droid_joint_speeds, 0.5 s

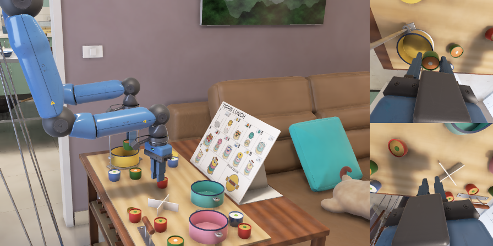R joints 1 7 89 0 -95 -20, 478 -221 907, 0 0 -100, 32 -95 0, 18. L joints -18 9 90 0 -99 12, 476 87 933, 0 -1 -100, -11 -99 1, 47. Torso joints 830. Base. Camera 3 -1484 1539, 39 87 -31, 91 -40 3

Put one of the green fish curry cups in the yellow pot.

[0.00, 0.00, 0.00, 0.00, 0.00, 0.00, 0.81, 0.17, -0.22, 0.38, 0.00, -0.16, -0.17, 0.59, 0.000, 0.000, 0.000, 0.000]
